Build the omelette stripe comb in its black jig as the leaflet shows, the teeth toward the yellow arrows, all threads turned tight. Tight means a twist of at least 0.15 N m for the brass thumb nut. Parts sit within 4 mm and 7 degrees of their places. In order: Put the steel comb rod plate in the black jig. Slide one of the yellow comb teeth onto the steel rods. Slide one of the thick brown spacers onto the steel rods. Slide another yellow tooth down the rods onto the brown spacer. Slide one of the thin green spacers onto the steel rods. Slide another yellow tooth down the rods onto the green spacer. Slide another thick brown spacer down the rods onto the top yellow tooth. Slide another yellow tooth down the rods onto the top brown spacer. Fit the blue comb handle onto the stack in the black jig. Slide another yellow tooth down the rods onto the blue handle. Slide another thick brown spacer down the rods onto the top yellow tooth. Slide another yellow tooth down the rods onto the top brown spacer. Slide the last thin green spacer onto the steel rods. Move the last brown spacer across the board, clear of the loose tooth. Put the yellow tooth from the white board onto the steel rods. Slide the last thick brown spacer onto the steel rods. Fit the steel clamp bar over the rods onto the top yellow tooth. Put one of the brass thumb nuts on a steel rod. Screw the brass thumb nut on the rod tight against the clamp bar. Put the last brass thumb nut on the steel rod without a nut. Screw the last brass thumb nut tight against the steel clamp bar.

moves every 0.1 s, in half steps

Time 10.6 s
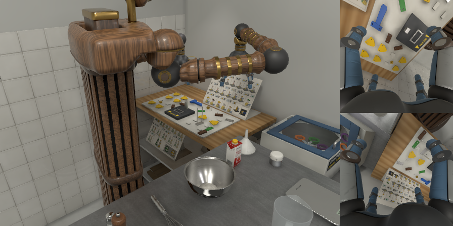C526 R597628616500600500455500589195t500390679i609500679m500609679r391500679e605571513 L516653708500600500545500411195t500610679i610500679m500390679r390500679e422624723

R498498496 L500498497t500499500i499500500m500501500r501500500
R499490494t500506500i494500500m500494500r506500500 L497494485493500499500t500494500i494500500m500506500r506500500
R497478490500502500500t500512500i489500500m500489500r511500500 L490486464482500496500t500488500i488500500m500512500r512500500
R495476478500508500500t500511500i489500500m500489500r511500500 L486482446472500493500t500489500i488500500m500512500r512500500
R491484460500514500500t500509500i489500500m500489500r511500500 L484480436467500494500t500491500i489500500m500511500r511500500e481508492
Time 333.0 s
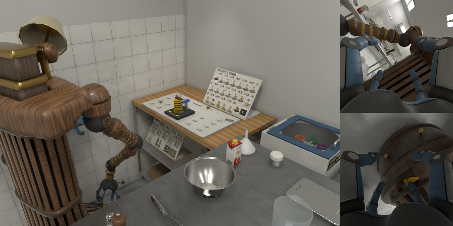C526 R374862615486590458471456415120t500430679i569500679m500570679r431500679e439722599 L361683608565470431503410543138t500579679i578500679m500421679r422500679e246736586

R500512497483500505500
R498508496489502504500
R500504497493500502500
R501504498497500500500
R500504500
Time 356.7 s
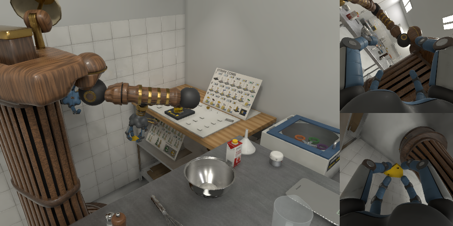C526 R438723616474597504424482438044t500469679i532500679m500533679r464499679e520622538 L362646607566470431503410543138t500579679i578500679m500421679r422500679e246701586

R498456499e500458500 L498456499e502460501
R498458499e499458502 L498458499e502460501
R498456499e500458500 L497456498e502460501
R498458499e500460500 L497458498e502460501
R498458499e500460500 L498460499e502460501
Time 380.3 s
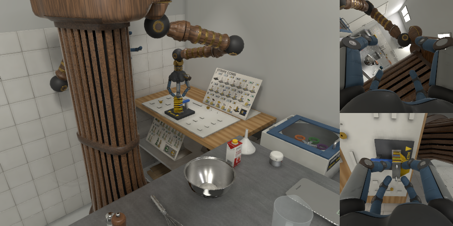C526 R512673679499600499400499507050t500465679i535500678m500535678r465499679e587575612 L435583667566470431503410543138t500579679i578500679m500421679r422500679e319637645

R500494497t500503500i498500500m500498500r503501500
R500478497t500505500i495500500m500495500r505500500
R501462498r505500500
R513454503t500504500i495500500m500495500r505500500
R529458508t500501500i499500500m500499500r502500500
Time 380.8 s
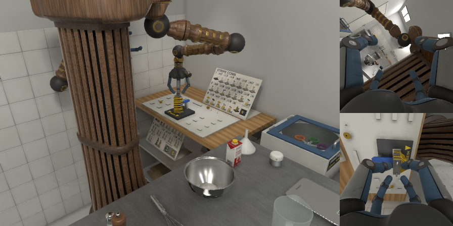C526 R513666679499600500400500507042t500470679i531500679m500531679r470500679e588571612 L435583667566470431503410543138t500579679i578500679m500421679r422500679e319637645

R553482516t500504499i494500498m500495498r506500498
R575510524t500502500i498500500m500498500r502500500e510476477
R586532527t500502500i497500499m500497499r504500499e506488479
R586544527501500498500t500504498i493500497m500493497r507500497
R583550527t500501500i499500500m500499500r501500500
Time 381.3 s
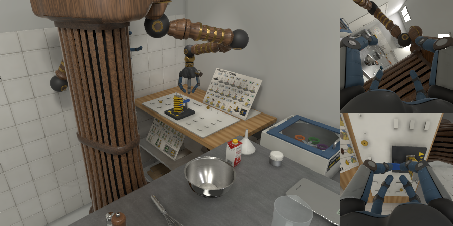C526 R533670686499600499400499507033t500473678i526500677m500526677r475500678e591567606 L435583667566470431503410543138t500579679i578500679m500421679r422500679e318637645

R583550527t500499501i502500502m500501502r497500502
R583550527i504500502r495500502
R583550527m500502501
R583550527
R581550526
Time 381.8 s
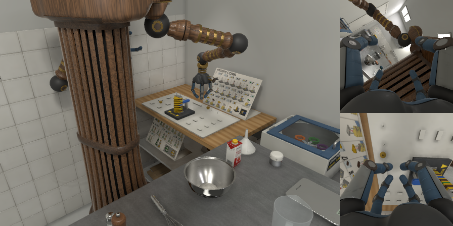C526 R557684694499600499400499506035t500472679i527500679m500527679r472500679e589572605 L435583667566470431503410543138t500579679i578500679m500421679r422500679e318637645

R567554522e492520514
R550556517502498497500
R528546509
R509532502
R500518500
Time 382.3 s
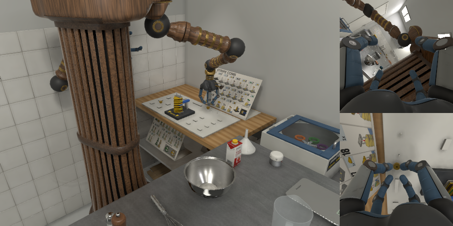C526 R569698698500600500400500506035t500472679i528500679m500528679r472500679e587578608 L435583667566470431503410543138t500579679i578500679m500421679r422500679e318637645

R498510499
hold
hold
hold
R496514499
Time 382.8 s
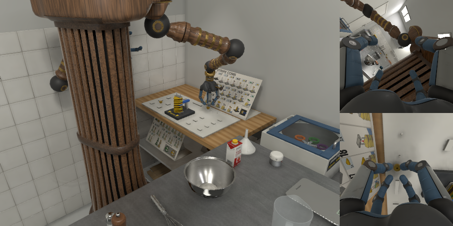C526 R569700698500600500400500506035t500472679i528500679m500528679r472500679e587580608 L435583667566470431503410543138t500579679i578500679m500421679r422500679e318637645

R496528499502502501500
R497530498
R497524498t500503500i498500500m500498500r502500500
R497518498t500505500i496500500m500495500r505500500
R498508499t500505500
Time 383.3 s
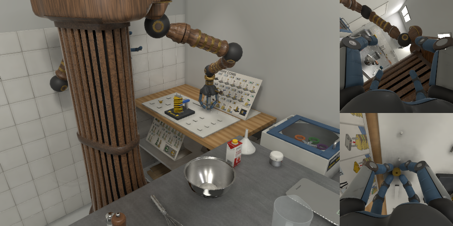C526 R569707698500600501400500507031t500475679i526500679m500526679r474500679e585584608 L435583667566470431503410543138t500579679i578500679m500421679r422500679e318637645

Rt500505500i496500500m500495500r505500500
Rt500505500i495500500m500495500r505500500
Rt500505500m500495500r505500500
Rt500501500i495500500m500495500r505500500
R498500499t500500499i500500499m500500499r505500500
Rt500505498i496500498m500495497r504500498
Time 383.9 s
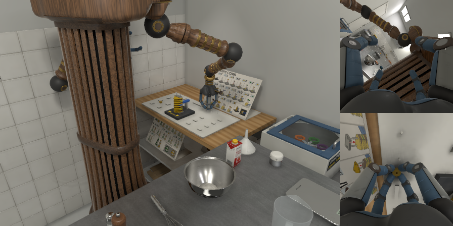C526 R569707698500600501400500506022t500480680i522500680m500521680r481500680e585585608 L435583667566470431503410543138t500579679i578500679m500421679r422500679e318637645

Rt500511495i488500493m500487493r511500493
Rt500515493i481500490m500480490r517500489
Rt500511494i484500492m500483492r514500492
Rr513500493
hold
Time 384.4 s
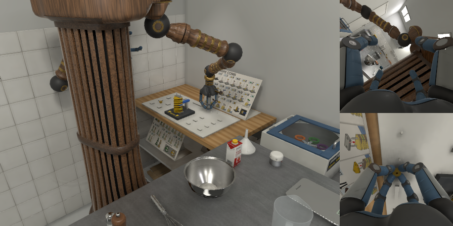C526 R569707698500600501400500506019t500482679i521500679m500520679r483500678e584585608 L435583667566470431503410543138t500579679i578500679m500421679r422500679e318637645

hold
R498482499
R495464496e509476502
R484448495500498500500
R466438491500496500500
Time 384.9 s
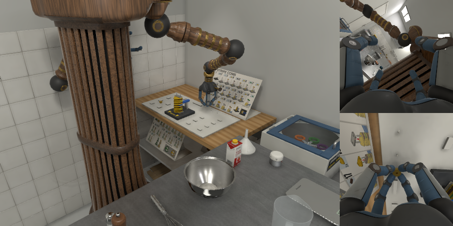C526 R566699697500600501400500505019t500481679i521500679m500520679r483500678e586580607 L435583667566470431503410543138t500579679i578500679m500421679r422500679e318636645

R444436484498494499500t500511494i483499491m501483490
R424438481498492499500t500513493i481499490m501481489r515500491
R415440479499492502500t500514492i480499489m501479488r517501490e508472506
R415440479499492502500t500515492i479500488m501478488r518501489e507472511
R415440479499492502500e503476515
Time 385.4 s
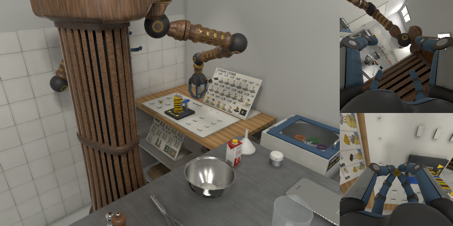C526 R545682692501600501400501498018t500482679i521500679m500519679r483500678e589572606 L435583667566470431503410543138t500579679i578500679m500421679r422500679e318637645

R414442480499492502500
R415442479497490500500
R415442479497490500500
R413442478499492502500
R413446478499492502500
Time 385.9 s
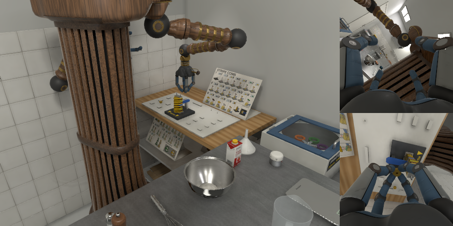C526 R522666686501600500400501490018t500482679i521500679m500520679r483500678e589567612 L435583667565469431503410543138t500579679i578500679m500421679r422500679e318637645

R420458478499492502500
R430472483499492502500
R451494487e490500533
R473510492e491506521
R491514495499498502500i478499488m502478487r517500490
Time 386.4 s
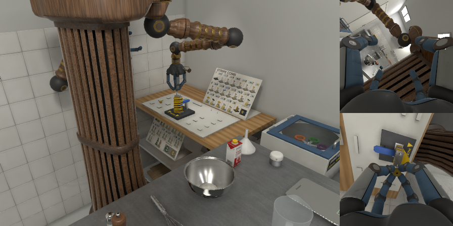C526 R508663683500600500401500486018t500482679i521500679m500520679r483500678e587567620 L434583667566469431503410543138t500579679i578500679m500421679r422500679e319637645

R497508498
hold
hold
hold
R498500499
R501504498
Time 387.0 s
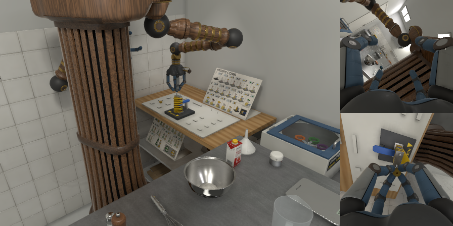C526 R508664683500600500401500485018t500482679i521500679m500520679r483500678e587567620 L434583667566470431503410543138t500579679i578500679m500421679r422500679e318637645

R504508495
R502508497501502498500
R500508497
R500510497500500500500
R500510497
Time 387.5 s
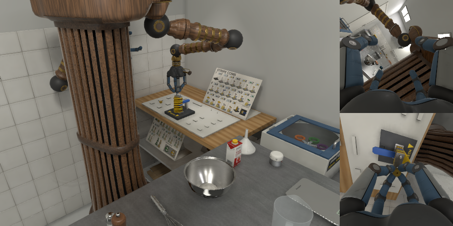C526 R509667683500600500401500486018t500482679i521500679m500520679r483500678e587569620 L435583667566470431503410543138t500579679i578500679m500421679r422500679e318637645

R498508499
R498508499
R500508497
R500508497
R500510497
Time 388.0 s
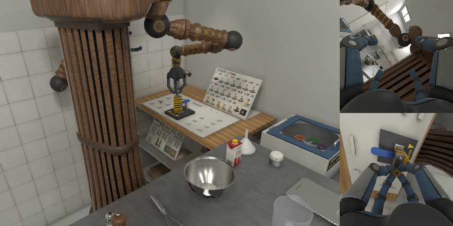C526 R509669683500600500401500486018t500482679i521500679m500520679r483500678e586571620 L435583667566470431503410543138t500579679i578500679m500421679r422500679e318637645

R500510497t501515492i478500487r516500491
hold
R500498497
hold
hold
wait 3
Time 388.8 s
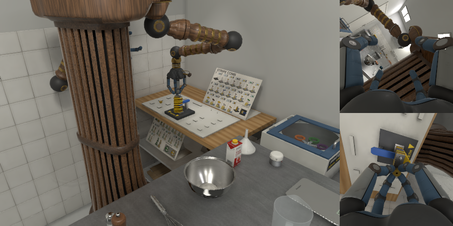C526 R509670683500600500401500486018t500482679i520500679m500519679r483500678e586571620 L435583667566470431503410543138t500579679i578500679m500421679r422500679e318637645

R500500497500534500500
R501500498500566500500
R500500497500576500500t501515492
R500500497501572498500t501511494i483500491m501483491r512500493
R498500499501546498500t500504498i494500497m500494497r504500498
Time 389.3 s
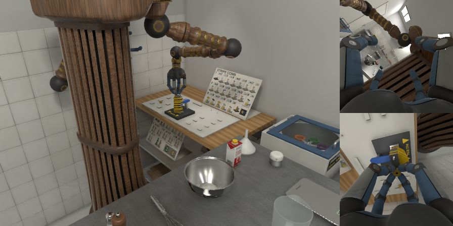C526 R509670683500600500407500538018t500481679i520500679m500520679r483500678e584581614 L435583667566470431503410543138t500579679i578500679m500421679r422500679e318637645

Rt500499500i501500500m500501500r499500500
Rt500499500i501500500m500501500r499500500
Rt500498500i502500500m500502500r498500500
R500500497t500498500i502500500m500502500r498500500
Rt500494500i505500500m500505500r494500500
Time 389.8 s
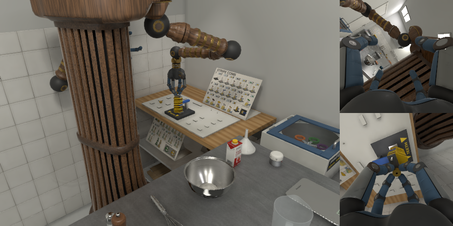C526 R509670683500600500410500544025t500478680i524500679m500522679r480500678e584583614 L435583667566470431503410543138t500579679i578500679m500421679r422500679e319637645

Rt500495499
Rt500497499i502500500m500503500
hold
R498496499
R498480499
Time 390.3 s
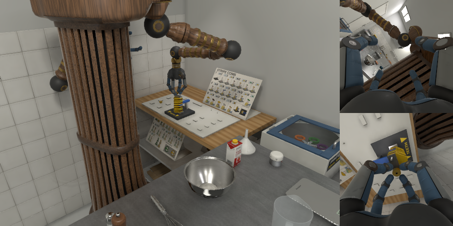C526 R509669683501600500410501544032t500474679i526500679m500526679r475500679e584583614 L435583667566470431503410543138t500579679i578500679m500421679r422500679e318637645

R498466499500494500500t500502500i497500500m500496500r502500500
R500474497500460500500t500505500i495500500m500494500r504500500
R498490499500422500500i495500499e512442527
R498498499500406500500t500505500i494500499m500494499r505500500e511434531
R498498499499404502500t500505500i495500500m500495499r505500500
